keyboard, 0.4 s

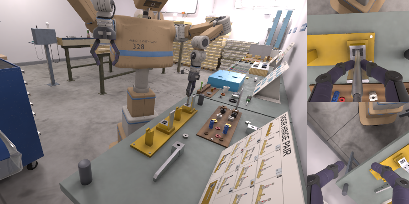R -202 164 747, 0 100 0, 97 0 25, 50, tips 0 -34 146, 0 33 147. L 253 365 939, -4 100 1, 57 1 82, 7, tips 0 11 145, 0 -12 146. Base. Camera 1311, 3 42 91, 100 -8 0

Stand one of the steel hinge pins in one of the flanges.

L> f7 x7
